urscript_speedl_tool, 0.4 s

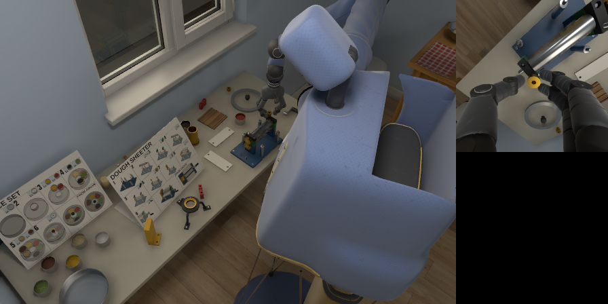R 212 1363 1398, 0 100 0, -99 0 -10, 26, tips 0 -25 177, 15 24 178, -15 23 178. Base. Camera 1523, 0 77 64, 100 0 0

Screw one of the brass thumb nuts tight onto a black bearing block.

speedl(in_tool([-0.006, 0.004, -0.002, -0.02, -0.01, -1.80]), a=5)
rq_move(211)
set_thumb([0.000, 0.000, 0.000])
set_index([0.000, 0.000, 0.000])
set_middle([0.000, 0.000, 0.000])
set_base([0.000, 0.000, 0.000])
